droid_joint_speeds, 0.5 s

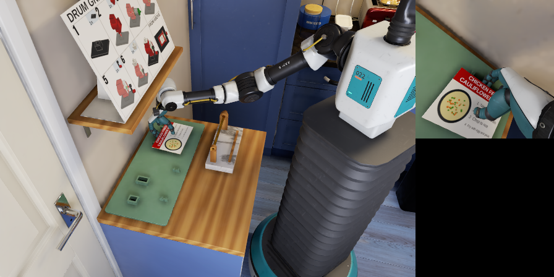R joints 33 34 56 20 -80 30, 477 -541 37, -26 28 -93, 62 -68 -38, 58, tips 15 10 125, 23 83 126, 7 83 125, -10 40 66, -21 39 60. Torso joints 446. Base. Camera 870 396 979, -39 -60 -70, -84 55 0

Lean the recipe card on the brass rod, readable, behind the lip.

[0.01, 0.01, 0.04, 0.13, -0.25, 0.00, 0.40, 0.000, 0.000, 0.000, 0.000, 0.000, 0.000, 0.000, 0.000, 0.000, 0.000, 0.000, 0.000, 0.000, 0.000, 0.000, 0.000, 0.000, 0.000, 0.000]
